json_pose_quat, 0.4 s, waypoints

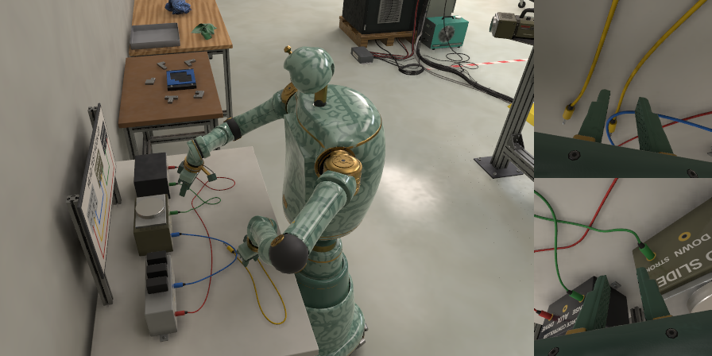R 495 -154 139, 32 -16 -93, 44 90 0, 32. L 305 164 56, 14 -31 -94, 90 44 -1, 30. Base. Camera 448 1174 1180, -16 -78 -61, -98 20 0
{"right": {"position": [0.495, -0.154, 0.139], "rotation": [0.176, 0.221, 0.958, -0.040], "gripper": 0.032}, "left": {"position": [0.305, 0.164, 0.056], "rotation": [0.145, 0.520, 0.836, -0.095], "gripper": 0.030}, "base": [0.000, 0.000, 0.000]}

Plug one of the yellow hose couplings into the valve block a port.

{"right": {"position": [0.495, -0.154, 0.138]}, "left": {"position": [0.320, 0.143, 0.014], "rotation": [0.137, 0.562, 0.809, -0.102]}}
